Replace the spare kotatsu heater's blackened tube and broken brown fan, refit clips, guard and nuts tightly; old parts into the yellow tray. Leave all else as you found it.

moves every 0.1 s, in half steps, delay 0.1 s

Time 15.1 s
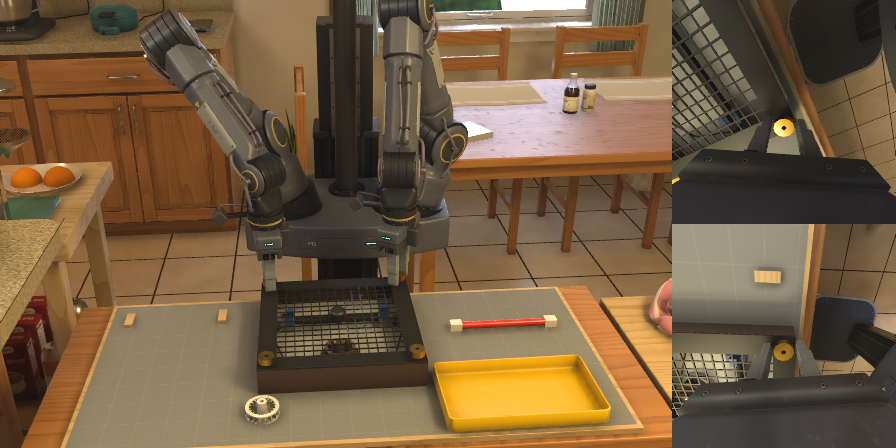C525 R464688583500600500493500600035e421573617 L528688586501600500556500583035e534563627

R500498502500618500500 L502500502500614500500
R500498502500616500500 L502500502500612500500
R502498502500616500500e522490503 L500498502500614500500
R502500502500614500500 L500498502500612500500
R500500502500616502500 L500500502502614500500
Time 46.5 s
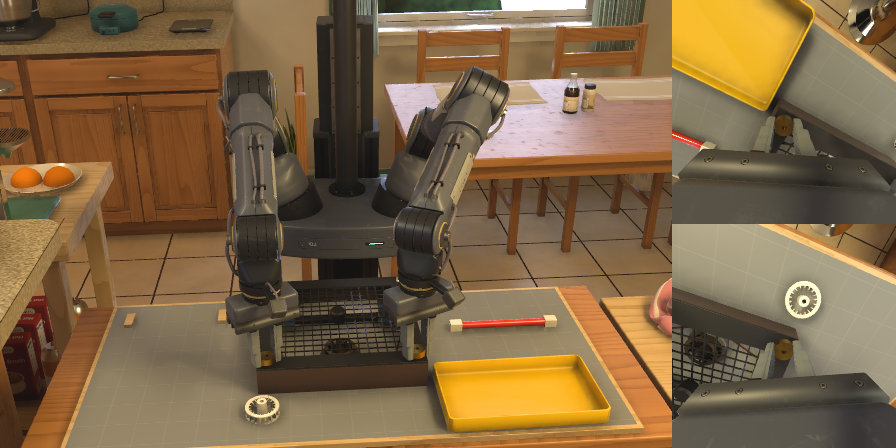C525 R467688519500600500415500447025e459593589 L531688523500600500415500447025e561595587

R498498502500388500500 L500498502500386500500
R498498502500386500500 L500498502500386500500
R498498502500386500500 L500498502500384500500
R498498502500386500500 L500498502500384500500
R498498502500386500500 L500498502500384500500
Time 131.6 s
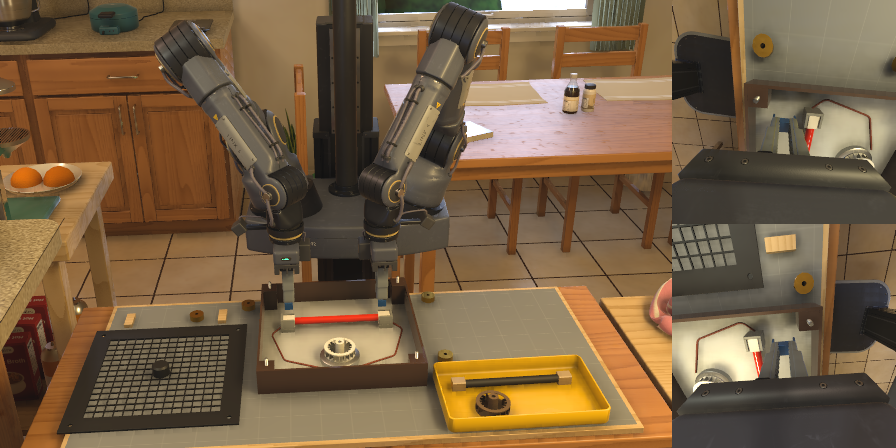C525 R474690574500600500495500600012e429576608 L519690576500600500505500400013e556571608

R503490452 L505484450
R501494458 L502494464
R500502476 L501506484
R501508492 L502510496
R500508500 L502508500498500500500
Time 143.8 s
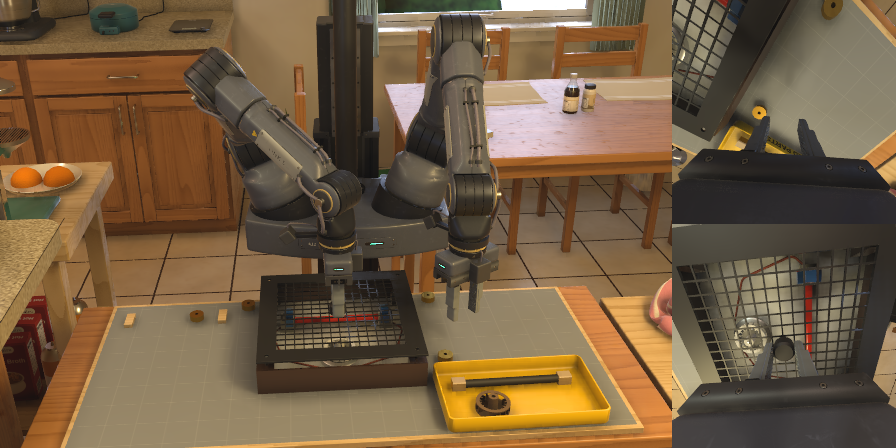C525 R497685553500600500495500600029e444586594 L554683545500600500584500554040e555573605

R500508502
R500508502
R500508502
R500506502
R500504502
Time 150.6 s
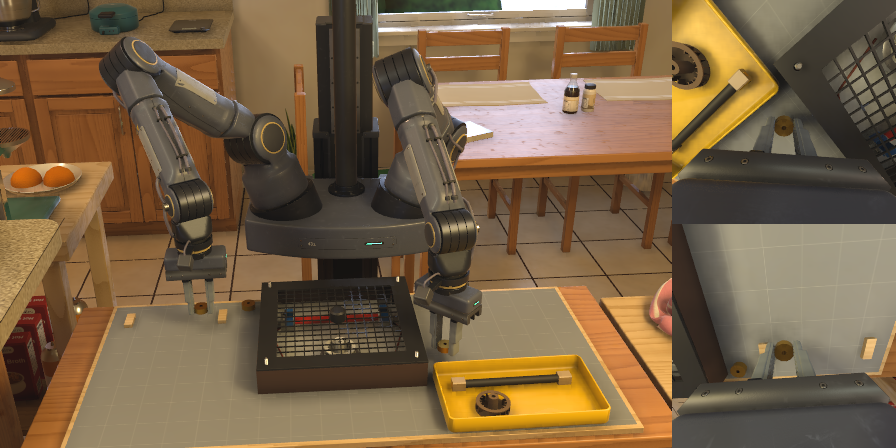C525 R433693566500600500400500491025e399587621 L545694536500600499424501565026e529588596

R576456399500486500500 L470438472500458500500
R576456399498484500500 L464440464500450502500
R576458399498484500500 L462446464500448502500
R574458401498484500500 L466454468500450500500
R574460401498484500500e566546428 L470462472500456500500
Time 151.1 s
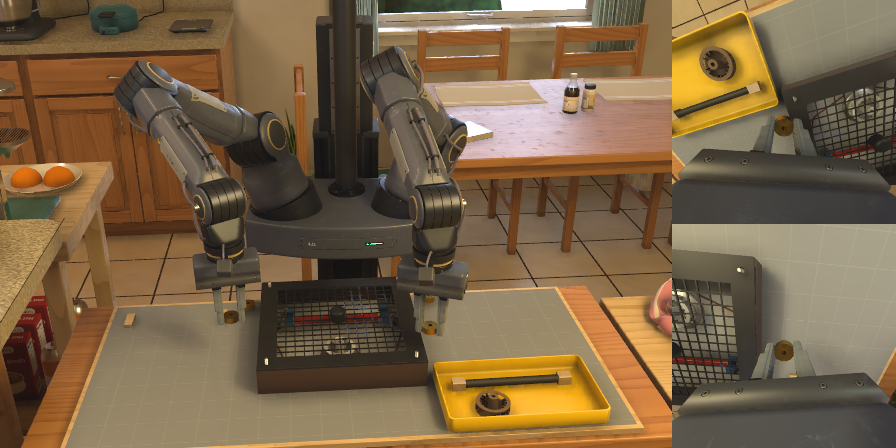C525 R452682539500600500403500477025e410594603 L536679527500600500404500529026e523588598

R566462410498486500500 L477472477500466500500
R557468424500490500500 L483480485500476500500
R543476445498492500500 L489488491500484500500
R524492468 L496496496500492500500
R511502485498498500500 L498504500
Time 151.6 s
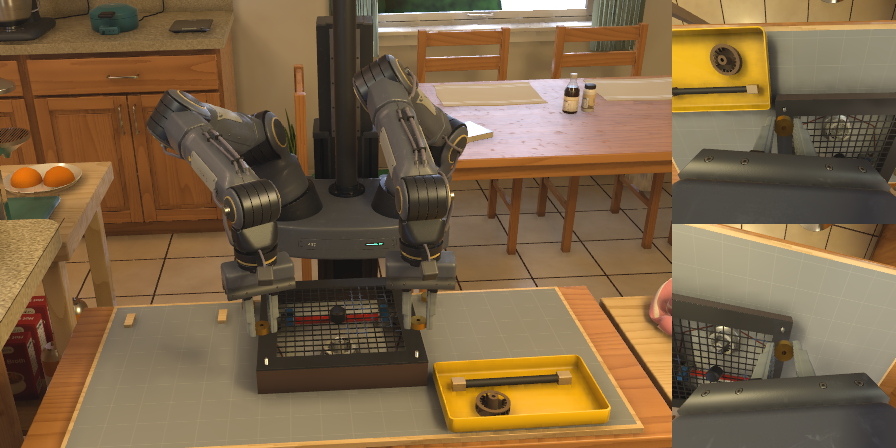C525 R466674520500600500406500467025e427603588 L531674522500600500400500505026e520592597

hold
hold
hold
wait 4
R500512502 L502512502
R500526502 L502528502
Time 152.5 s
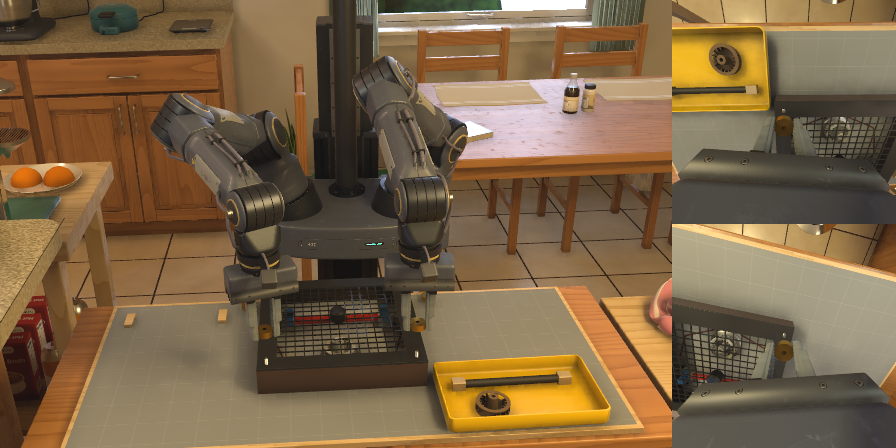C525 R467675519500600500406500467025e429604587 L531675522500600500400500505026e520592597

R500542502 L502542504
R500546502 L502546502
R500540504 L500538502
R502526502 L500526502
R502516502 L500518502
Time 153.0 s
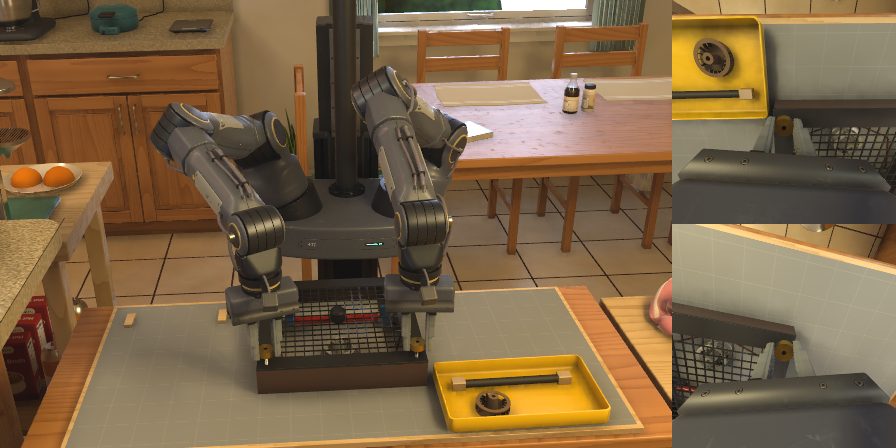C525 R467685519500600500406500467025e428608585 L531685522500600500400500505026e519596594

R500512502 L502514502
hold
hold
hold
R500502500500546500500 L500502502500546500500e506500496
R500502500500594500500 L500502502500590500500
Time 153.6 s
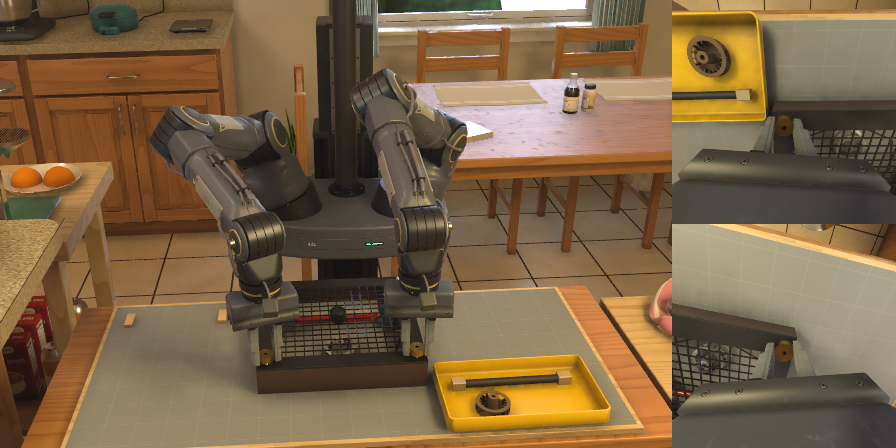C525 R467687519500600500406500467025e428610585 L531687522500600500400500505026e519597594

R500502500500616500500e512492499 L500502502500610500500
R500502502500620500500 L500502502500616502500
R500502502500620500500 L500502502500616502500
R500502502500620500500 L500502502500618500500
R500502502500618500500 L500502502500614500500
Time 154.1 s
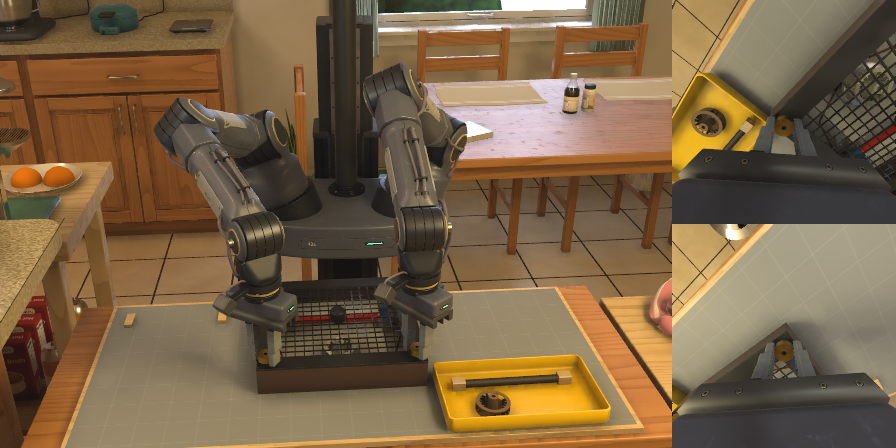C525 R466688519500600500419500558025e431606585 L531687522500600500443500582026e525594593

R500502502500620500500e514492499 L500502502500616502500
R500502502500620500500 L500502502500616502500
R500502504500618500500 L500502504500616500500
R500502504500618500500 L500502504500614500500
R500502504500620500500 L500502504500616502500e528498494
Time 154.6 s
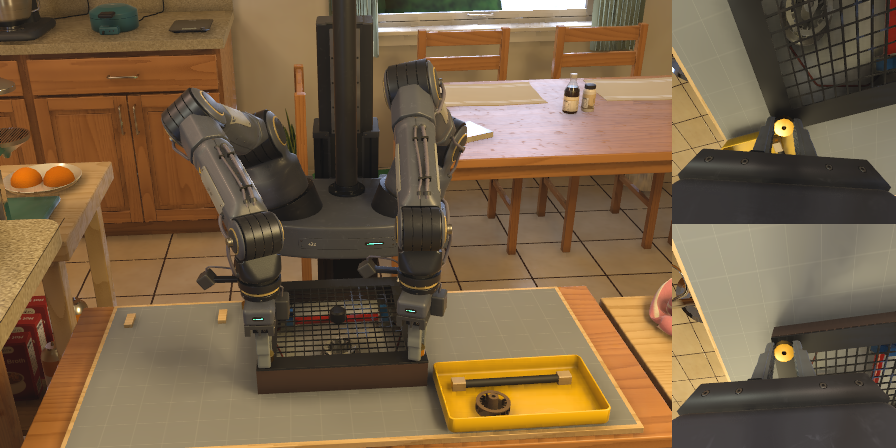C525 R466688519500600500510500599025e435602586 L531687522500600500541500591026e534591592

R502502504500618500500 L500502504500614500500
R502502504500620500500 L500502504500616500500
R502502504500618500500 L500502504500614500500
R502502502500622500500e520494499 L500502504500618500500
R502502502500618500500 L500502504500614500500
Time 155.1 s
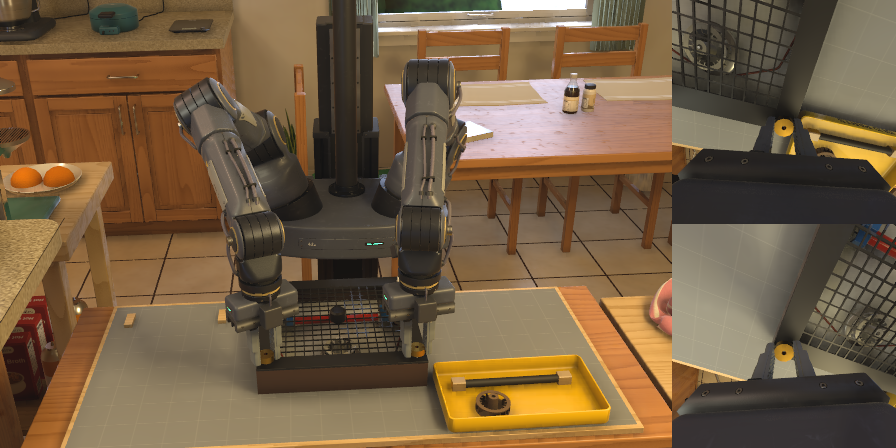C525 R466688519500600499592500539025e440598587 L531688522500600499599500512026e541590591

R502502502500618500500 L502502504500614500500
R502502502500620500500 L502502504500618500500
R502502502500620500500 L502502504500618500500
R502502502500618500500 L502502504500614500500
R502502502500618500500 L502502502500614498500
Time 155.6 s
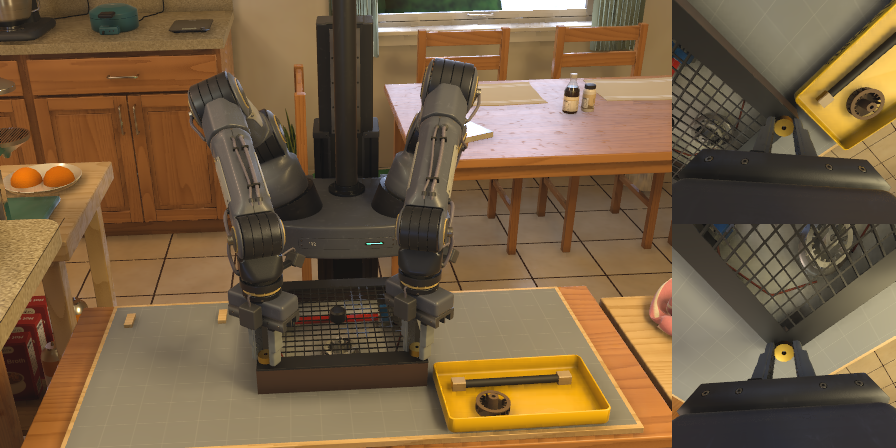C525 R467688519500600500579500439025e446595588 L531688522499600500561500421026e550591589

R502502500500620500500 L502502502500614498500
R502502500500620500500 L502502502500616500500
R502502500500618500500 L502502502500614500500
R502502500500620500500e524504498 L502502502500616500500
R500502500500618500500 L502502502500614500500
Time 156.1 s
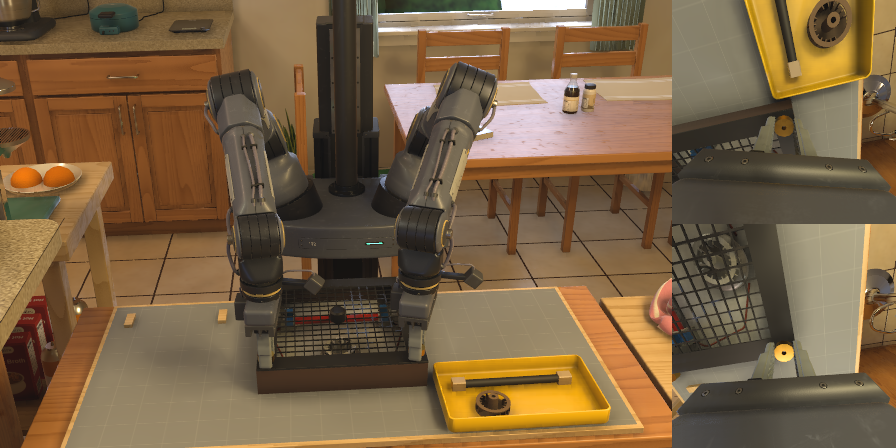C525 R467688519500600500485500401025e454594588 L531688522500600500464500407026e558593587

R500502500500618500500 L502502502498614500500
R500502500500620500500 L502502502498616500500
R500502500500612500500 L500502500500616500500
R500502500500572500500 L500502500500616500500
R500502502500528500510 L500502500500608500510
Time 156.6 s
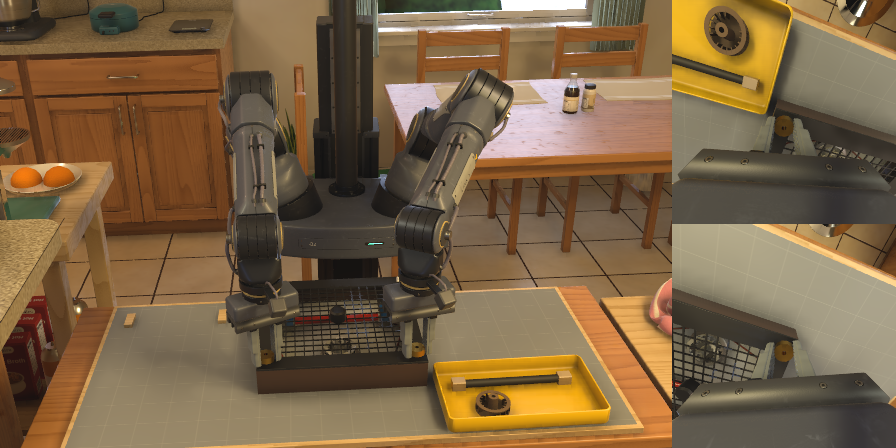C525 R467688519500600500407500463025e461593589 L531688522500600500402500482026e564597586

L500502500498570500500
R502502502500502500500 L500502500498528500500
hold
L500498502500500500500
hold
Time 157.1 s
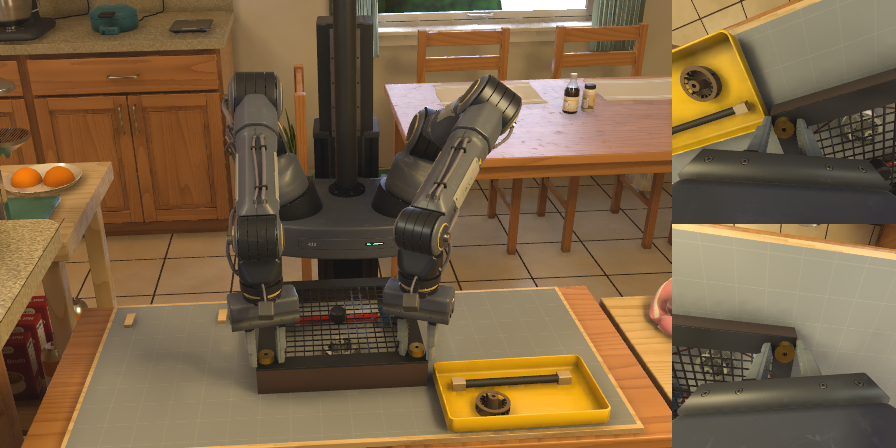C525 R467688519500600500403500475035e462594589 L531688522500600500406500534036e567599585

R498496502500492500500 L500496504500492500500
R498498502500452500500 L500498502500454500500
R500498502500410500500 L500498502500410500500
R500498502500386500500 L500498502500386500500
R500498502500384500500 L500498502500384500500
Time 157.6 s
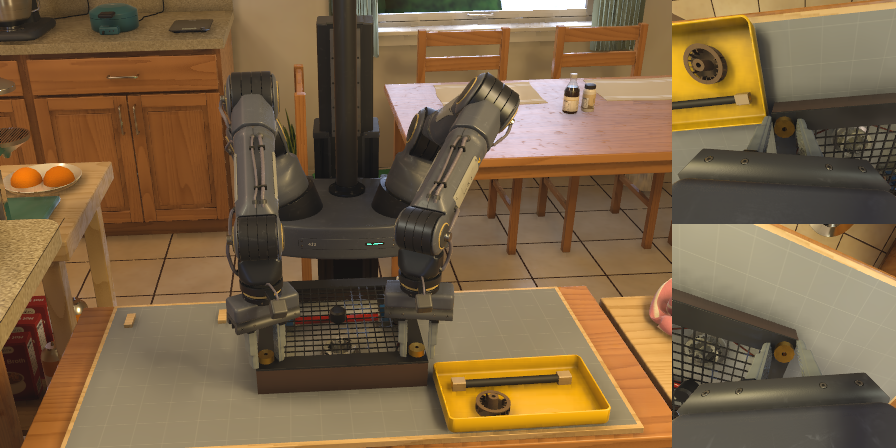C525 R467688519500600500416500446035e460594589 L531688522500600500400500502036e565597586

R498498502500382500500 L500498502500382500500
R500498502500384498500 L500498502500384500500
R500498502500384498500 L500498502500384500500e466490504
R500498502500382500500 L500498502500382500500
R500498502500384500500 L498498502500384500500
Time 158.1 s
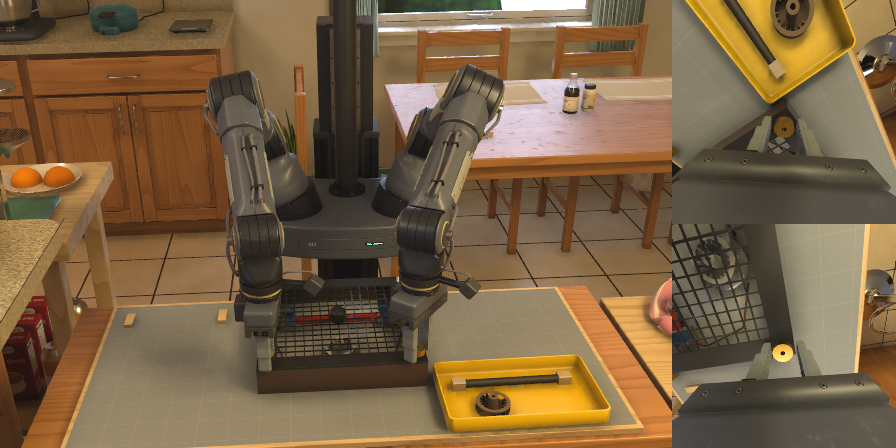C525 R467688519500600500507500400035e453594588 L531688522500600500450500414036e559594587

R500498502500384500500 L500498502500382500500
R500498504500382500500 L500500502500382500500
R500500504500382500500 L500498502500382500500
R500498502500384500500 L500498504502384500500
R500498502500384500500 L500498502502384500500
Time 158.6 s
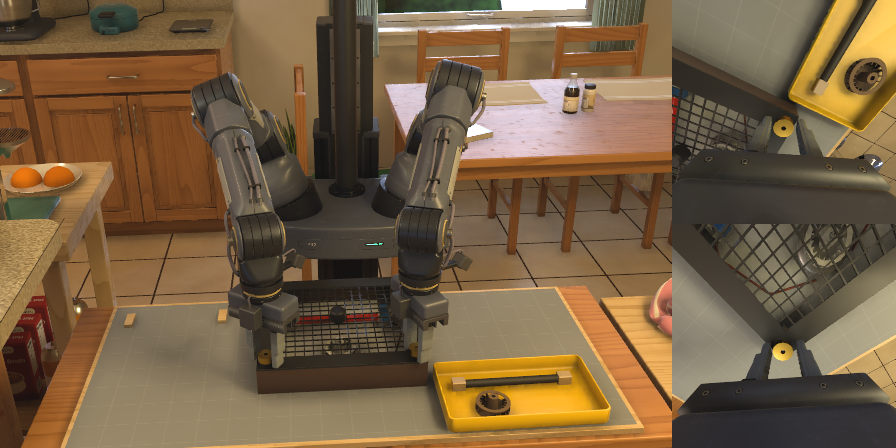C525 R467688519500600500590500457035e446596587 L531688522500600499551500414036e551591589

R500498502500382500500 L500500502500384500500
R500500504500382500500 L500498502500382500500
R500500504500384500500 L500498502500382500500
R500498502500382500500 L500498502500382500500
R500498502500382500500 L500500504500384500500
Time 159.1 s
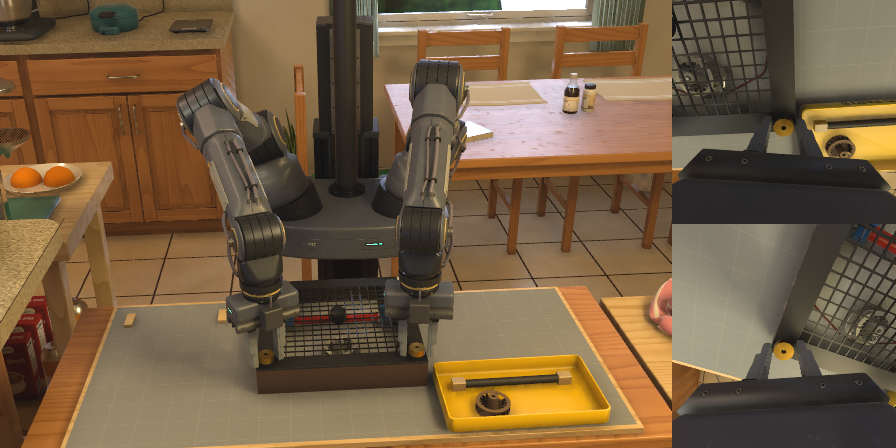C525 R467688519500600500582500557035e440598587 L531688522500600500600500502036e543590590

R500498502500384500500e476520494 L500498502500384500500
R500498502500384500500 L500498502500384500500
R500498502500384500500 L502498502500384500500e462510502
R500498502500382500500 L502500504500384500500
R500498502500382500500 L500498502500382500500
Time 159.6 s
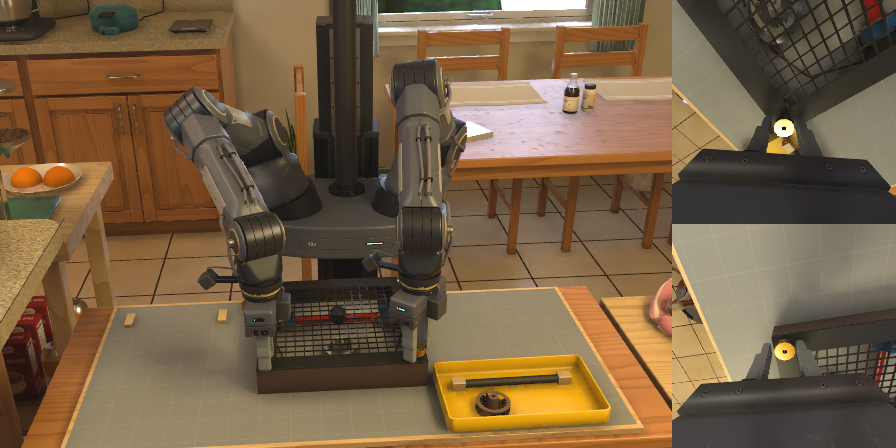C525 R467688519500600500492500600035e435602586 L531688522500600500548500587036e534591591

R500498502500384500500 L500498502500384500500
R500498504500390500487 L500498502500390500487
R500498502500428500500 L502498502500428500500
R502498502 L500498502500474500500
R502498502498496500500
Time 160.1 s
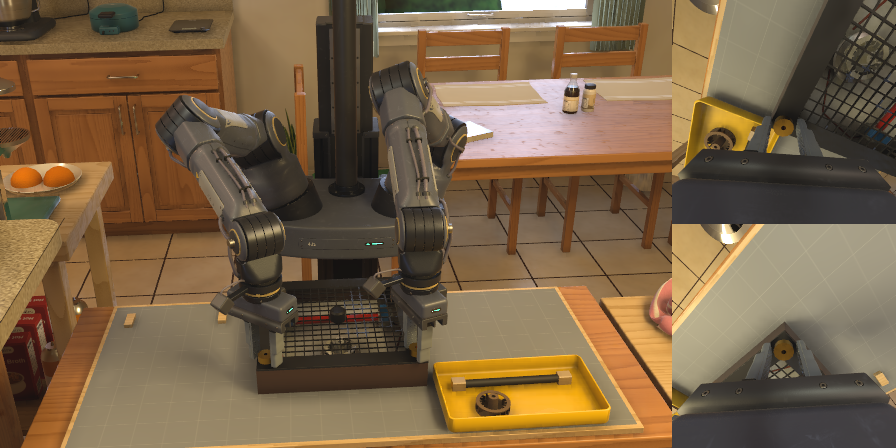C525 R466688519500600500415500552035e431605585 L531688522500600500458500591036e527593593

hold
L500500502500500500500
hold
R500498502500500500496 L502500502500500500496
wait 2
R502498502500548500500 L502500502500548500500
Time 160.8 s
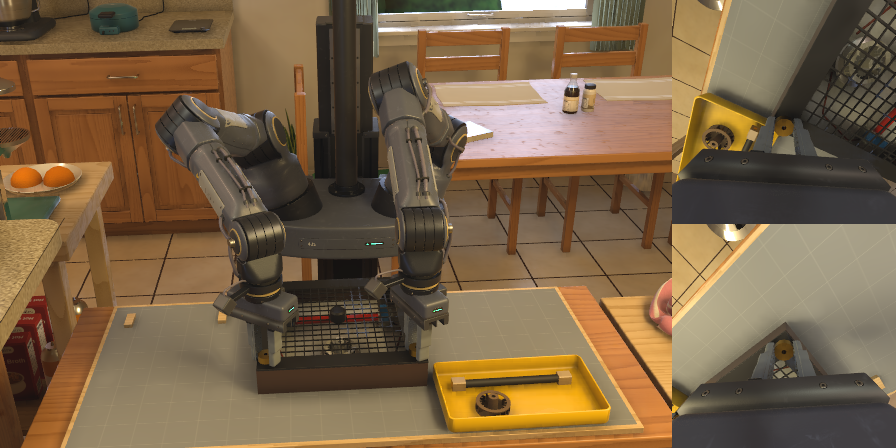C525 R467688519500600500414500551025e431605585 L531688522500600500457500590026e527593593

R502498502500594500500 L502500502500594500500
R502498502500618500500e512492501 L502500502500616500500
R502498502500618500500 L500500502500616500500
R500498502500618500500 L500500502500618500500
R500498502500618500500 L500500502500618500500
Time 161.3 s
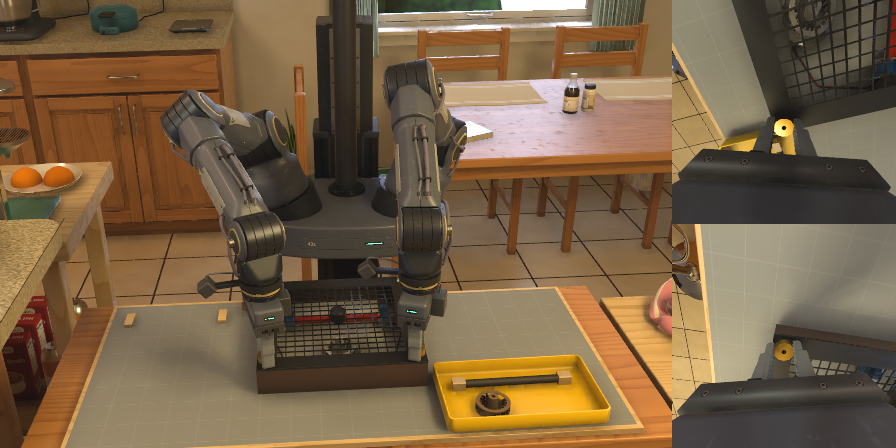C525 R467688519500600500482500598025e434603586 L531688522500600500539500592026e533591592

R502498502500616500500 L500500502500616500500
R502498502500618500500 L500500502500618500500
R502498502500618500500 L500500502500616502500e528502494
R502498502500620500500 L500500502500618502500
R500498502500616500500 L500500502500616500500
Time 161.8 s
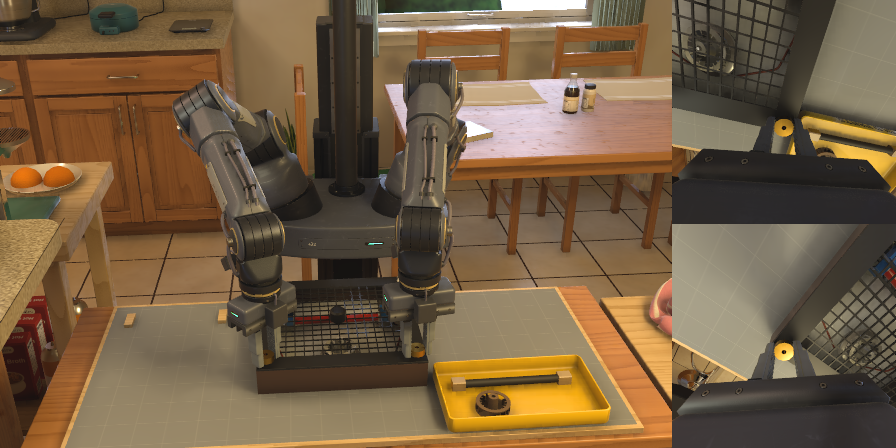C525 R467688519500600500578500563025e439599587 L531688522500600500599500511026e541590590

R500498502500614500500 L500500502500616500500
R500498502500620500500e520494501 L500500502500620500500
R500498502500618500500 L500500502500616500500
R500498502500616500500 L500498502500616500500
R500498502500618500500 L500498502500618502500
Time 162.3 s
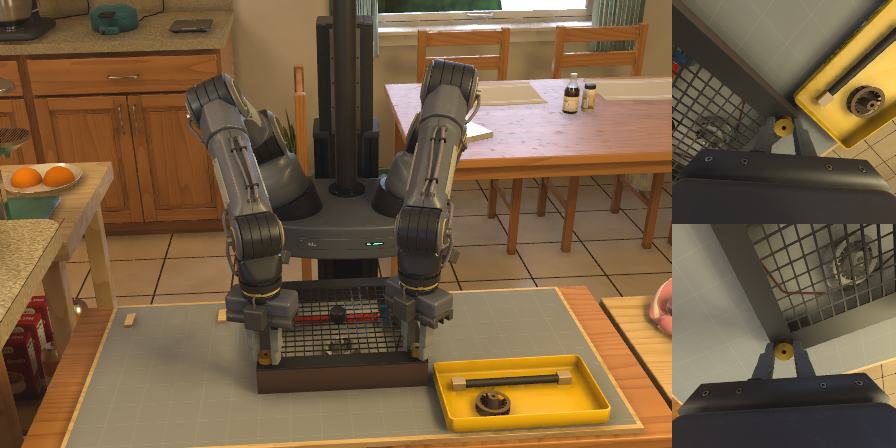C525 R467688519500600500593500463025e445596587 L531688522500600500558500418026e549591589

R500498502500616502500 L500498502500614502500
R500498502500618502500 L500498502500618500500
R500498502500616500500 L500498502500616500500
R500498502500618500500 L500498502500616500500
R500498502500618500500e524502498 L500498502500616500500
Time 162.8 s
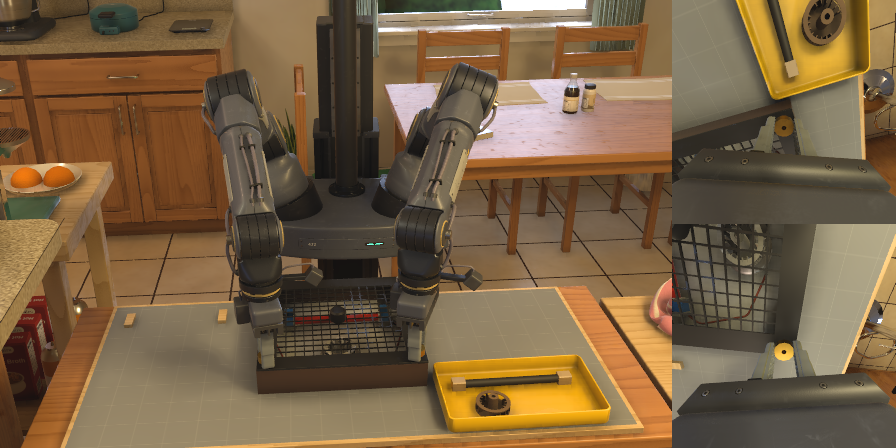C525 R467688519500600500514500401025e452594588 L531688522500600500458500409026e557593587

R500498502500616500500 L500498502500616500500
R500498502500618500500 L500498502500618500500
R500498502500618500500 L500498502500620500500
R500498502500618500500 L500498502500620500500
R500498502500610500510 L500498502500610500510
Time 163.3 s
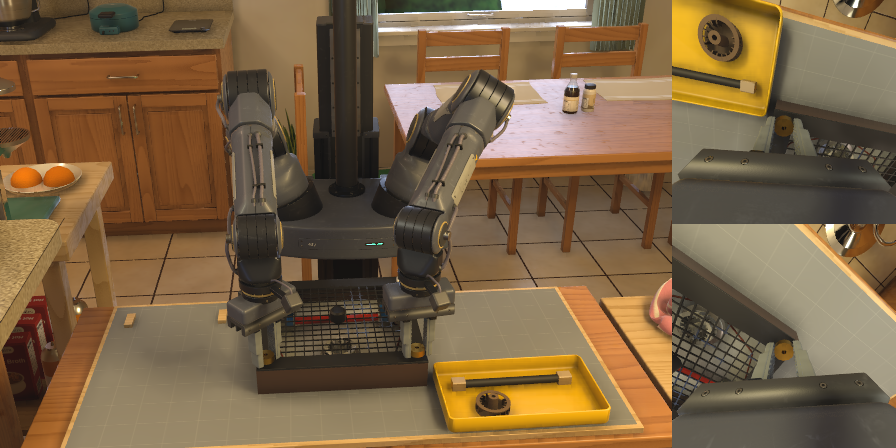C525 R467688519500600500428500431025e459593589 L531688522500600500402500482026e564596586

R500498502500572500500 L500498502500570502500
R500498502500528500500 L500498502500526502500
L500498502500504500500
hold
hold
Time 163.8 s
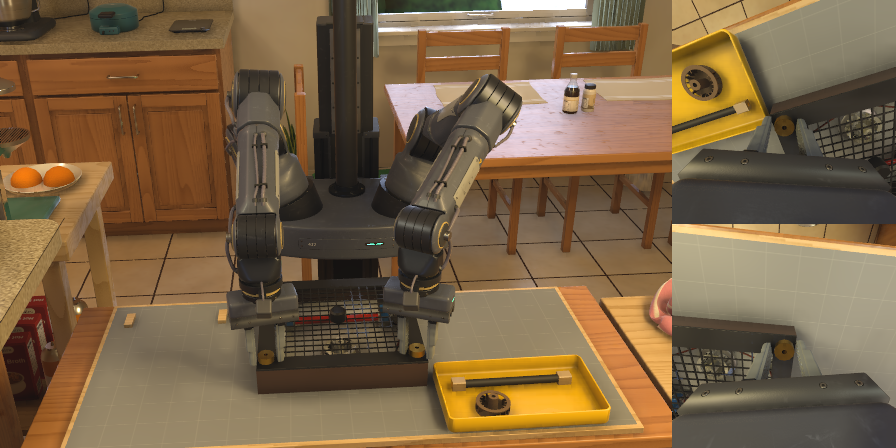C525 R467688519500600500403500477035e463593590 L531688522500600500406500534036e567598585

R500500502500492500500 L500500502500492500500
R500500502500452500500 L500500502500452500500
R500498502500408500500 L500498502500408500500
R498498502500386500500 L500496502500384500500
R498498502500382500500 L498498502500382500500
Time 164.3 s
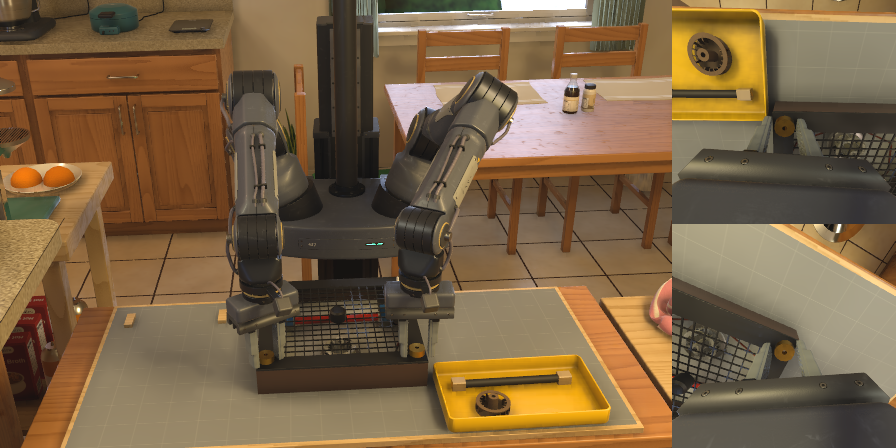C525 R467688519500600500415500447035e461593589 L531688522500600500400500502036e565597586

R500498502500382500500 L498500502500384500500
R500498502500380500500 L500498502500382500500
R500498502500380500500 L500498504500380500500
R498498502500382500500 L500498502500380500500
R500498502500384500500 L500498502500382500500e464490504
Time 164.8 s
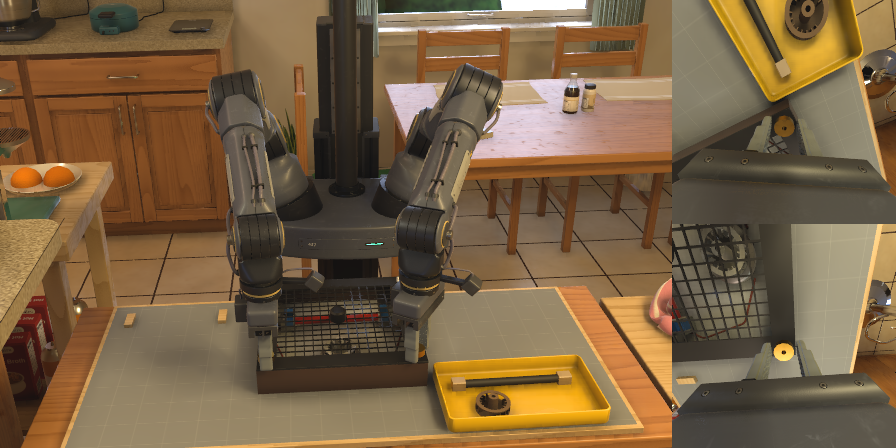C525 R467688519500600500516500401035e454594588 L531688522500600500460500408036e559594587

R500500502500380500500 L500498502500380500500
R500500502500382498500 L500498502500384500500
R500498502500382500500 L500500502500382500500
R500498502500382500500 L500500502502382500500
R500498504500380500500 L500498502502382500500
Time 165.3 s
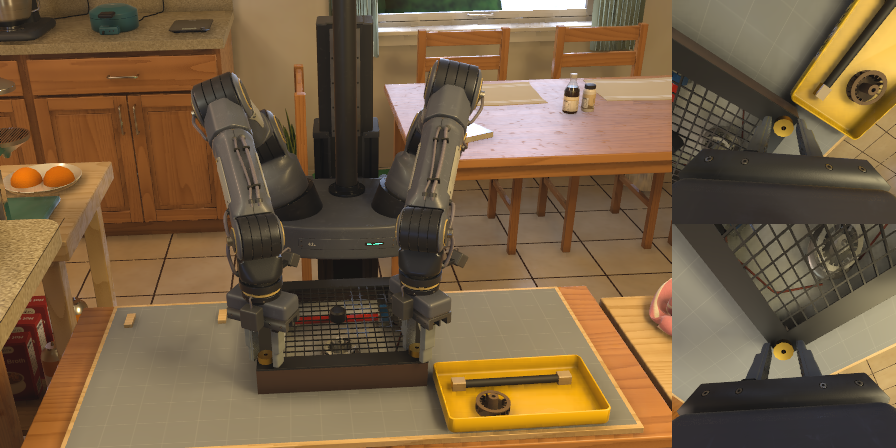C525 R467688519500600500590500457035e447595588 L531688522500600499553500415036e551591589

R500498502500382500500 L500498502500382500500
R500498502500384500500 L500498502500382500500
R500498502500382500500 L500498502500382500500
R500500502500382500500 L500498502500382500500
R500500502500380500500e474522494 L500500502500380500500
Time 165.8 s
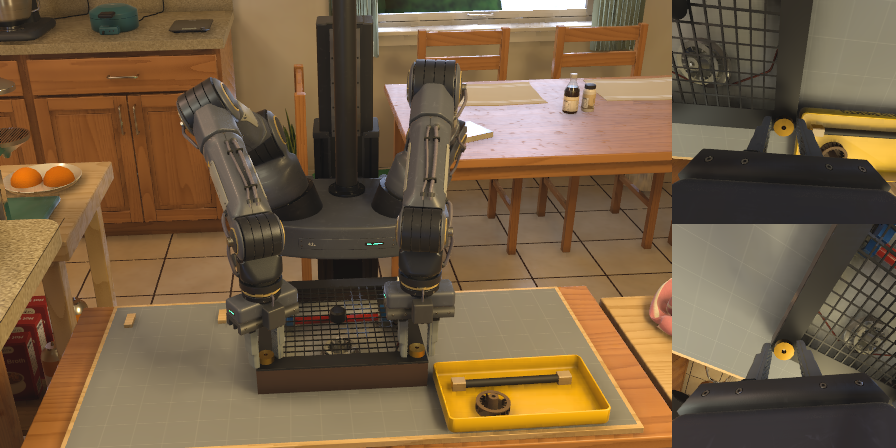C525 R467688519500600500574500568035e441598587 L531688522500600500599500517036e543590590

R500498502500384500500 L500500502500384500500
R500498502500382500500 L500498502500382500500
R502498502500390500487 L500498502500392500487
R500498502500430500500 L502498502500430500500
R500498502500472500500 L500498502
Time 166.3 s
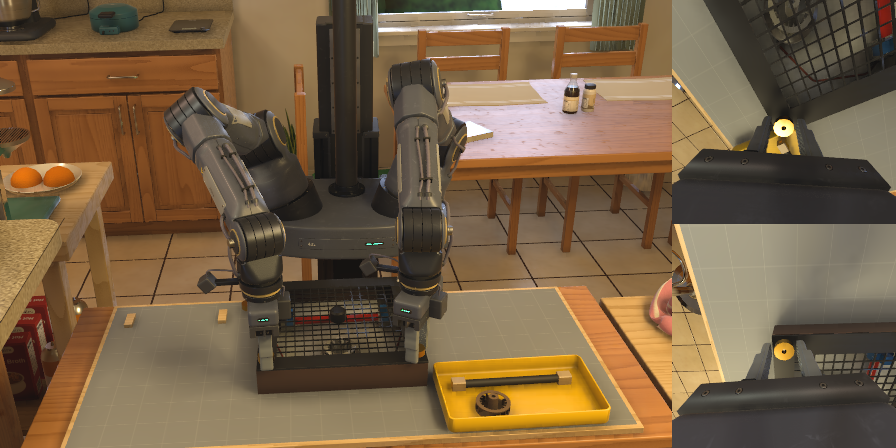C525 R467688519500600500482500598035e435602586 L531688522500600500538500592036e534591592

L502498504500496500500
hold
hold
L500498502500500500496
R500498502500500500496
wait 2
R500498502500548500500 L500500502500548500500
R500498502500596500500 L500500502500596500500
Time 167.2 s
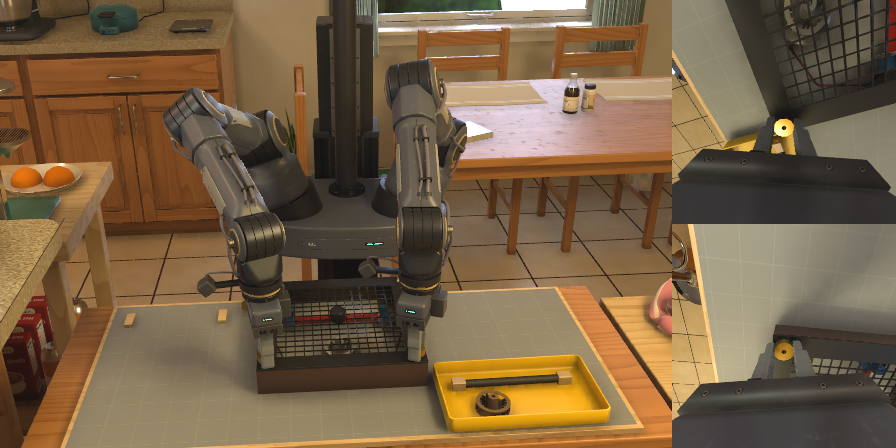C525 R467688519500600500477500597025e435602586 L531688522500600500533500594026e533591592

R500498502500616500500 L500500502500618500500e528500492
R500498502500618500500 L500498502500620500500
R500498502500618502500 L500498502500618500500
R500500502500620502500 L500498502500618500500
R500500502500620500500e520494501 L500498502500620500500
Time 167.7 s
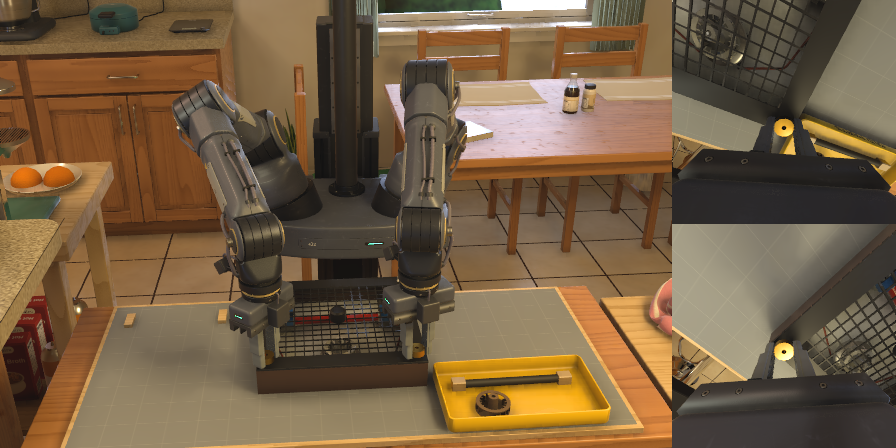C525 R467688519500600500567500574025e440599587 L531688522500600500597500526026e541590590

R500500502500620500500 L500498502500618500500
R500500502500620502500 L500498502500618500500
R500500502500618502500 L500498502500618500500
R500500502500616500500 L500498502500618500500
R500500502500618500500 L500498502500618500500
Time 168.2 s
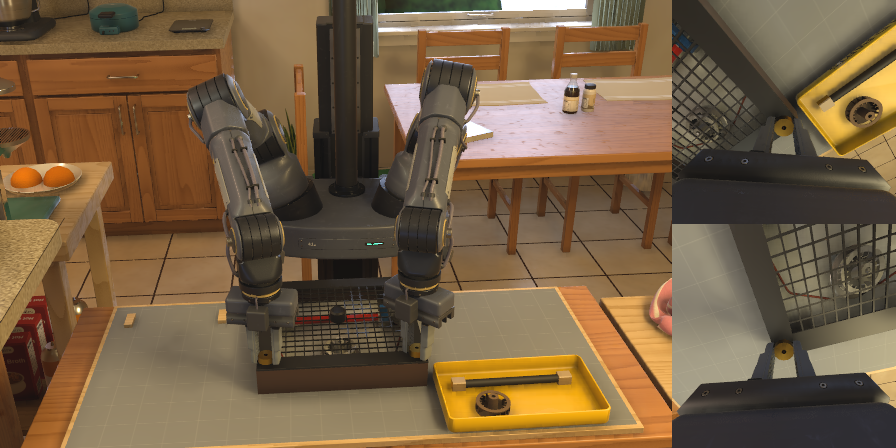C525 R467688519500600500597500476025e446596587 L531688522500600500569500427026e549591589

R500500502500620502500 L500498502500620500500
R500500502500618502500e524498500 L500498502500618500500
R500500502500616502500 L500498502500616500500
R500498502500620500500 L500498502500620500500
R500498502500622500500 L500498502500620500500
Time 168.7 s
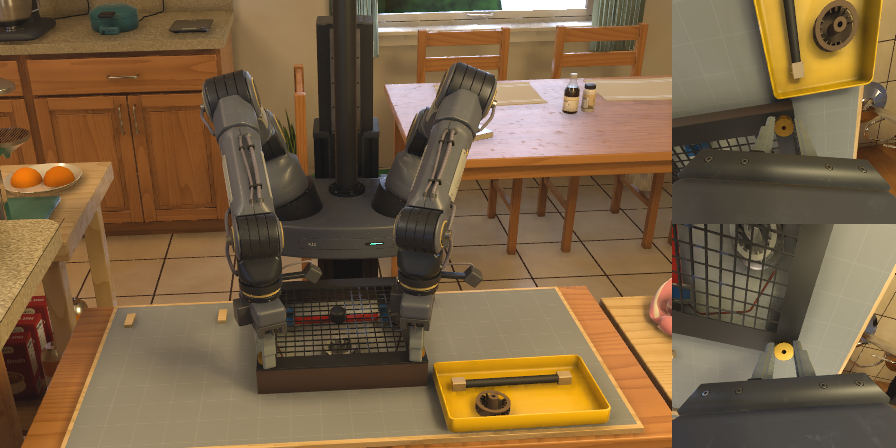C525 R467688519500600500526500403025e452594588 L531688522500600500470500405026e557593587

R500500502500620500500 L500498502500620500500
R500500502500618500500 L500498502500618500500
R500500502500620502500 L500498502500620500500
R500500502500622502500 L500498502500620500500
R500500502500612500510 L500498502500612500510
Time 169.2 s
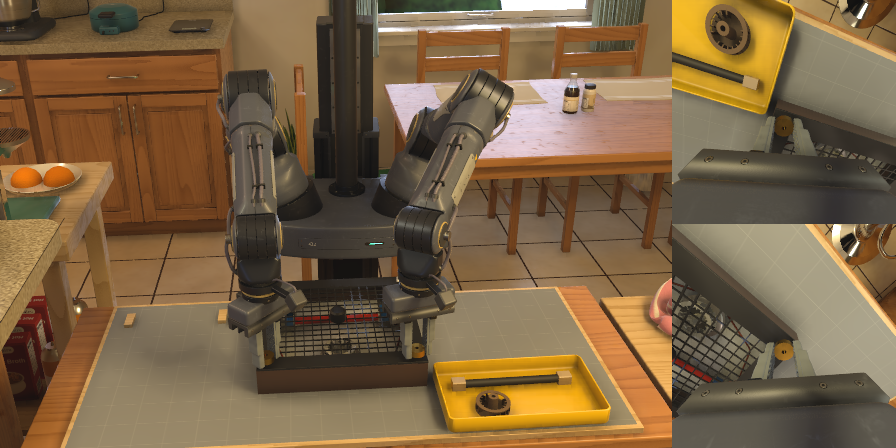C525 R467688519500600500427500432025e460593589 L531688522500600500402500481026e564597586

R500498502500572500500 L500498502500572500500
L500498502500530500500
R500498502500504500500
hold
hold
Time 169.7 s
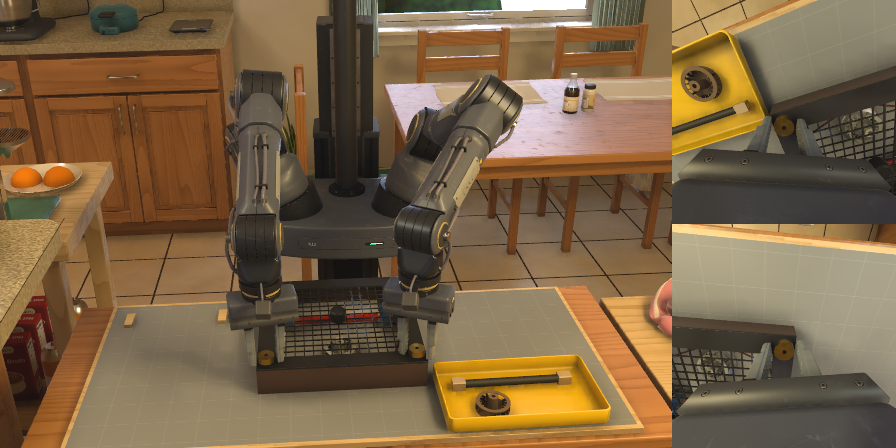C525 R467688519500600500402500478035e465593589 L531688522500600500406500535036e567599585

R500500502500492500500 L500498502500490500500
R500500502500452500500 L500498502500452500500
R500498502500408500500 L500498502500408500500
R498496502498386500500 L498498502500386500500
R498498502498384500500 L498498502500384500500e468486504
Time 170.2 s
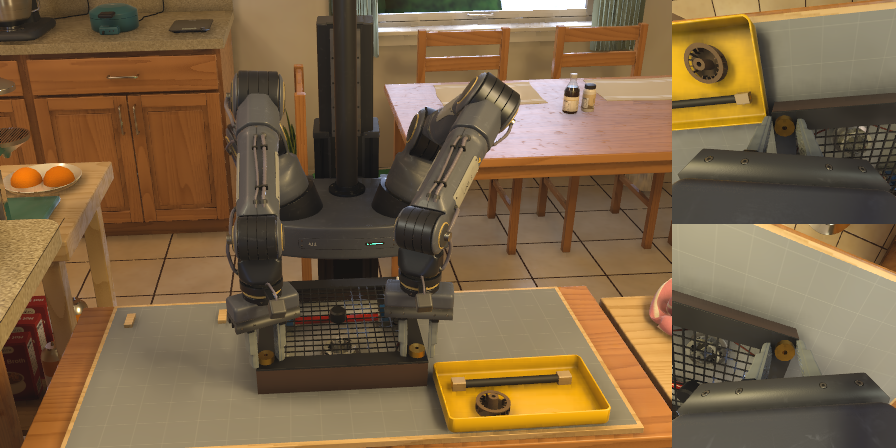C525 R467688519500600500415500447035e462593589 L531688522500600500400500501036e566597586

R498500502500380500500 L500498502500380500500
R500498502500380500500 L500498502500380500500
R500498502500382500500 L500500502500382500500
R500498502500380500500 L500500502500380500500
R498498502500384500500 L500498502500382500500
